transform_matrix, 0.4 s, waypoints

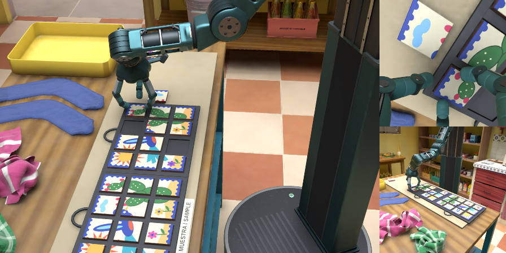R 487 -184 40, -2 -4 -100, 42 91 -4, 45, tips 0 -23 150, 30 18 153, -30 17 153. Base. Camera 680 946 879, -23 -74 -64, -95 32 -3
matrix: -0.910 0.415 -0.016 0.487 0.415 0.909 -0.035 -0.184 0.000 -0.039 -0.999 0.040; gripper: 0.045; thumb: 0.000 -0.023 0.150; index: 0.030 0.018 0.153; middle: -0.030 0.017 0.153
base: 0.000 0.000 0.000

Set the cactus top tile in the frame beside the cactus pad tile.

matrix: -0.910 0.414 -0.021 0.487 0.415 0.909 -0.040 -0.183 0.002 -0.045 -0.999 0.039; gripper: 0.053; thumb: 0.000 -0.037 0.153; index: 0.032 0.018 0.152; middle: -0.032 0.019 0.152
